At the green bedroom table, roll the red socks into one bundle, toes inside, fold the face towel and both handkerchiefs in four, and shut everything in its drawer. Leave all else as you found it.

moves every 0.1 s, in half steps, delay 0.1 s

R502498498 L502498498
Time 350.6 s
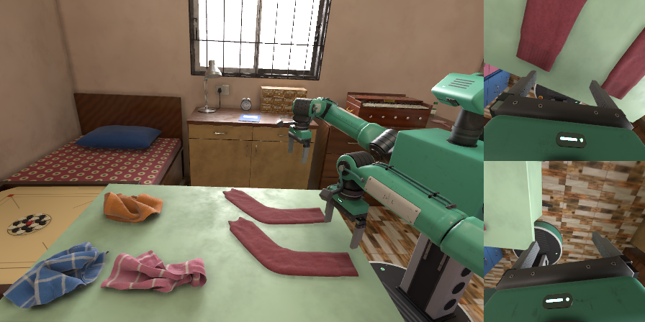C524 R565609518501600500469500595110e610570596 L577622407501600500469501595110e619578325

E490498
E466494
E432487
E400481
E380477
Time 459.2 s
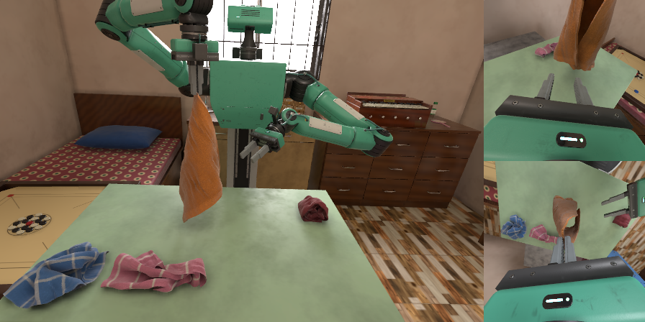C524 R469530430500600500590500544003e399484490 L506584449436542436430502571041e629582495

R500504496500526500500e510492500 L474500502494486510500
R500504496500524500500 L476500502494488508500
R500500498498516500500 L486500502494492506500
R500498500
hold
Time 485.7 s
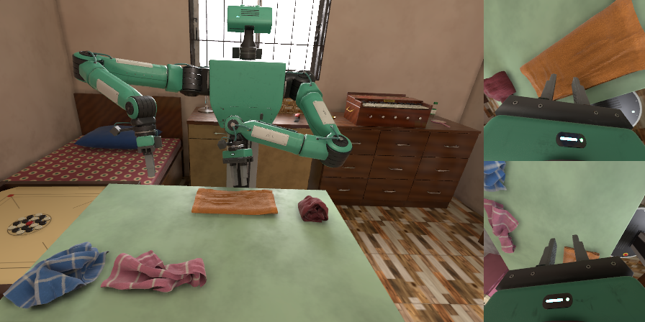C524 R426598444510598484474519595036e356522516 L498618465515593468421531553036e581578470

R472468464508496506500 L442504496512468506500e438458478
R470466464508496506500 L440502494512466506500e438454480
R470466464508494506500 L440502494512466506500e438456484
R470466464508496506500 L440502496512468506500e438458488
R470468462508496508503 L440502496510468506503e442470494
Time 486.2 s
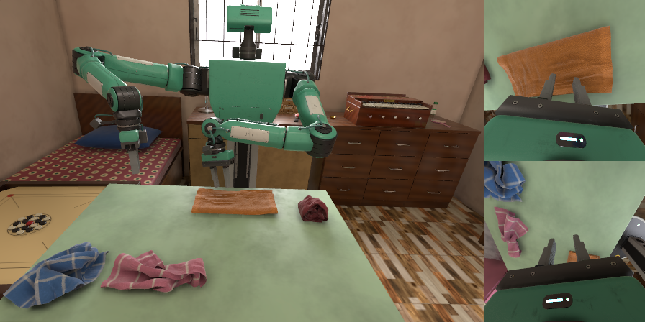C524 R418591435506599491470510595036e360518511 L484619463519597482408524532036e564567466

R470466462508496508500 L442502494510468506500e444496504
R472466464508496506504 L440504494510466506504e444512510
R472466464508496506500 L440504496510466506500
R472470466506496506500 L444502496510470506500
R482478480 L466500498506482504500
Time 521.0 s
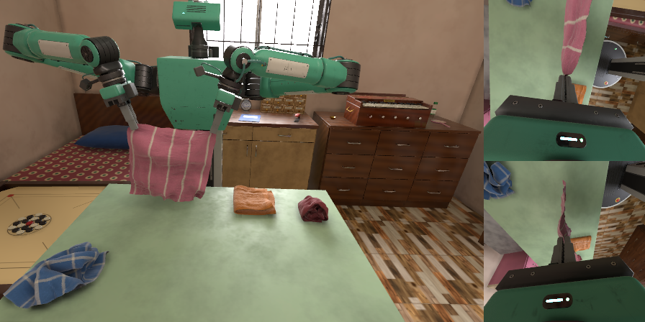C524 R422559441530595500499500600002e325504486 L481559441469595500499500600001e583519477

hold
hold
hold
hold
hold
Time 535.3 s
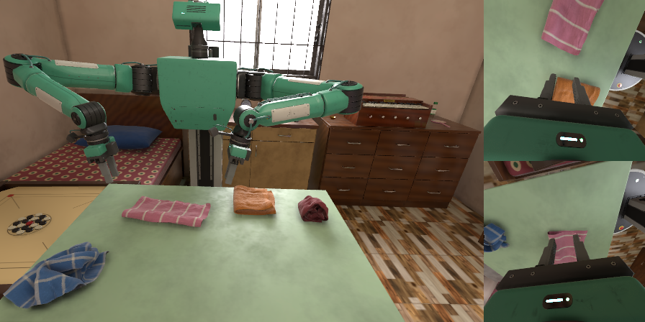C524 R395606448517598500499500600035e310527496 L492604448476597490490507599035e592536484

R516514508500486504500 L458526492504508492514
R520520510500482506500 L446532488504508488500
R520522512500480506500e522496470 L446532488502508488506
R520520514498480506500 L446530490502508488500
R520518512498482506500 L448530490502508490507e430506450
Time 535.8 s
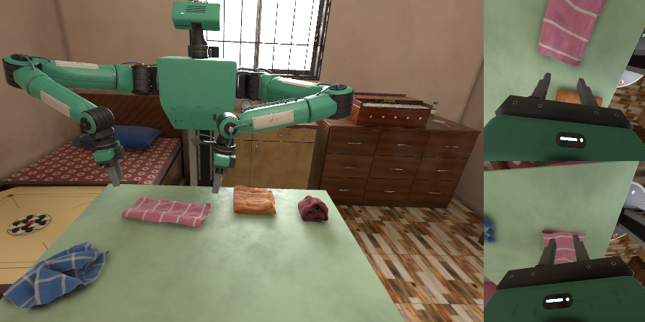C524 R399611450512599502483500599035e315527489 L479612445485599495497505600055e576539470

R520518512500482506500 L450530490502506490500
R520518510500482506500 L450530488502506488507
R520518512498482504500 L448530488504508488500
R520518512498482504497 L448530488504508488506
R520520512500480506500 L452530490502508490500
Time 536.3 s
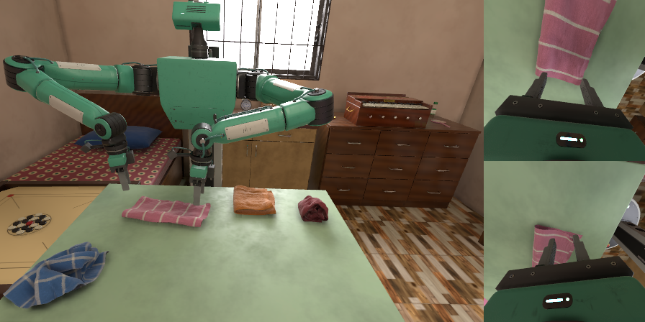C524 R405616453507600503466499594032e320528483 L464621441496600499505501600075e557541459

R522518512500480506500 L458530492502508490500
R522518510498482506500 L470530496
R520518510498482506500 L478530498
R520518512500482506500 L486530500498500500500e476514494
R522518512500482504500 L492530500
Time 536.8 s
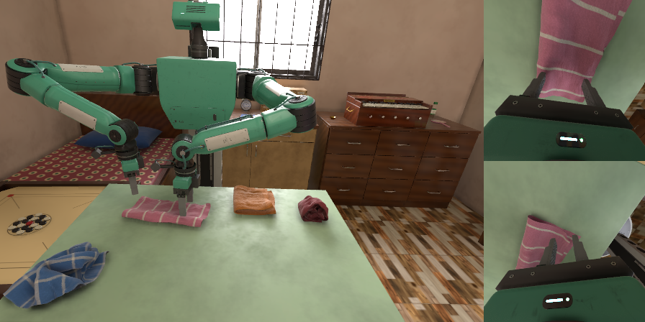C524 R410622455501600503451497587032e327530476 L457629440500600500508500600075e545546455

R522518512500482504500 L494530500
R520518510498482506500 L494528502
R512510506498488504500 L496516502
hold
hold
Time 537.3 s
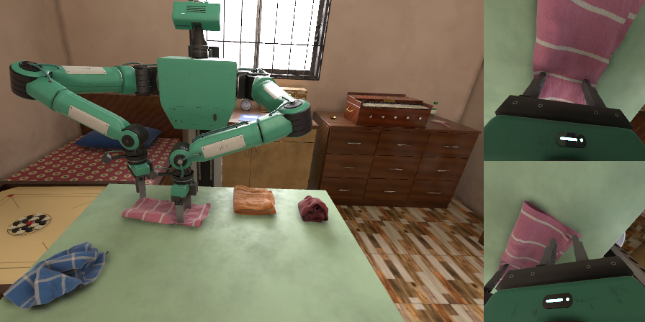C524 R413625457498600503442497581032e332531472 L456634440500600500508500600075e543549455

R504506504500512500500e508500494 L500504502
R508512506498522498497
R510514508498526498500 L502506502
R508512508498528498500
R508512508496528498500
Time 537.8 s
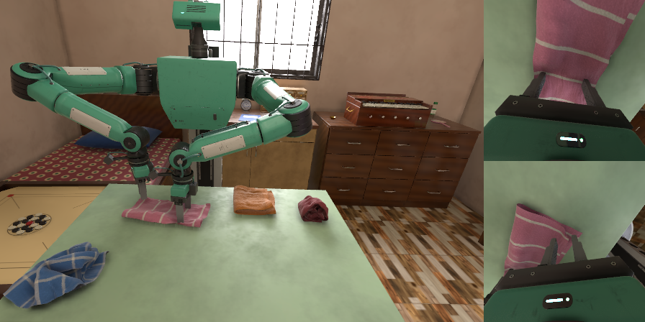C524 R415628458499600501459498591029e333533471 L456634440500600501508499600075e543549455

R508514506496526498500
R506514504498516500500
R504514502
R500514502
R500514502500500500494
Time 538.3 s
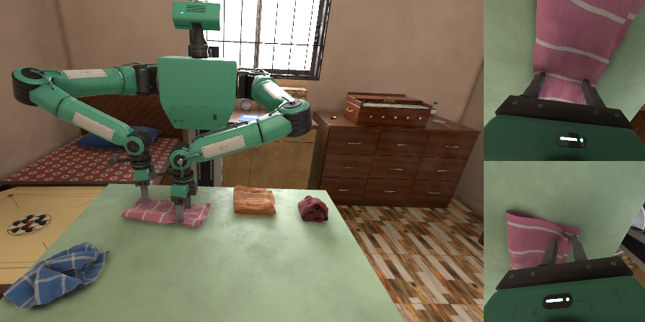C524 R416632459500600500468500595029e334536470 L456634440500600501508499600075e543549455

R502508498
R504502496500500500489
R504498496
R502498496500500500494
R502498494
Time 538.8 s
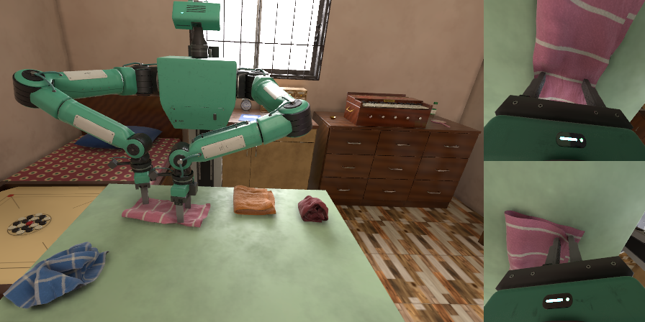C524 R416633457500600500469500595011e335537470 L456634440500600501508499600075e543549455

R504498494500500500489
R504498494
hold
R502500498
hold
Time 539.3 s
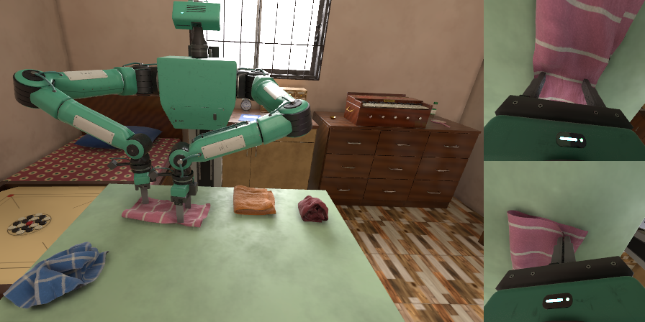C524 R416633456500600500469499595002e335537469 L456634440500600501508499600075e543549455

hold
hold
R500486502
R500474502
R500468502e500480502
R500470502e498476502
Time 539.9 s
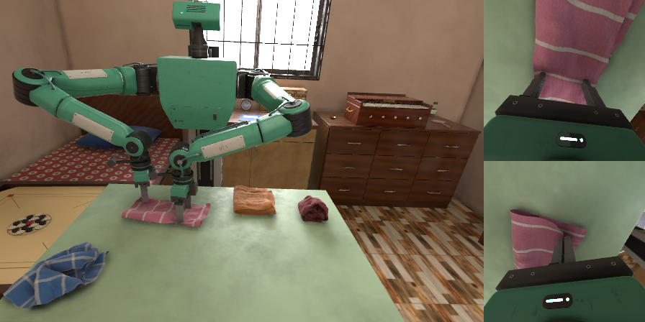C524 R416629456500600500469500595002e335535470 L456634440500600501508499600075e543549455

R502480502e502488500
hold
hold
hold
R500502506488504498500
R502504514478508496500
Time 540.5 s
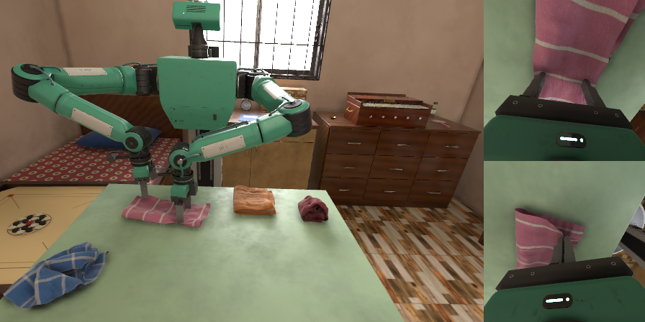C524 R416627456500600500469500595002e334533470 L456634440500600501508499600075e543549455

R502504518474510494500
R502502518474510494500
R502502516472510496500
R502504516474512496500
R502508514478510496500
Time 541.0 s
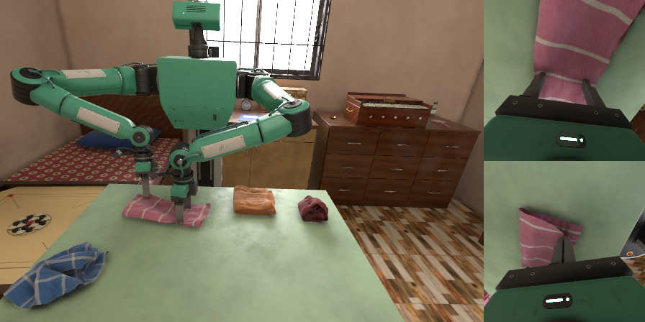C524 R417628460503597476478524595002e331538472 L456634440500600501508499600075e543549455

R502512514480508496500
R502516512482506498500e506528496
R502516510484506498500e508528496
R502508506490504498500e502514498
hold
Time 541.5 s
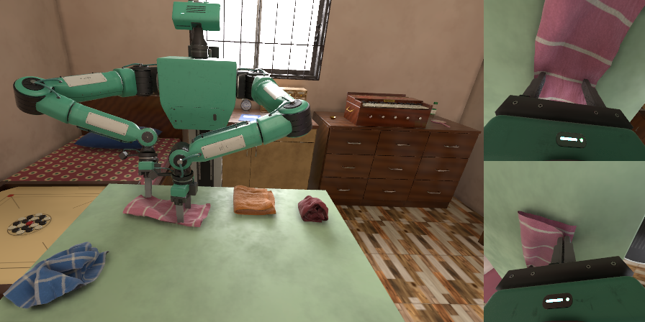C524 R417632463504592460486540590002e332545472 L456634440500600501508499600075e543549455

hold
hold
R502498498500500500510
R502496496500500500514
R502496496
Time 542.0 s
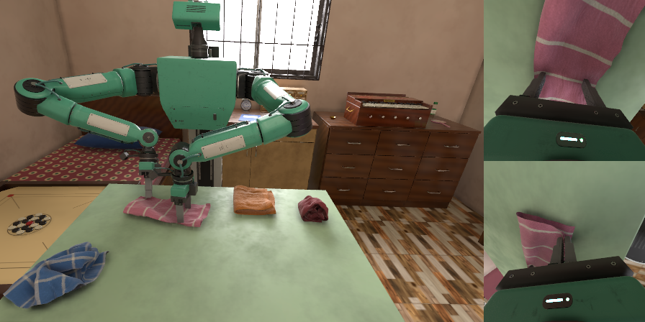C524 R417631462504592460486540590016e332544472 L456634440500600501508499600075e543549455

R502494498
R500492506
R500488516
R498488522
R496486520502500500505
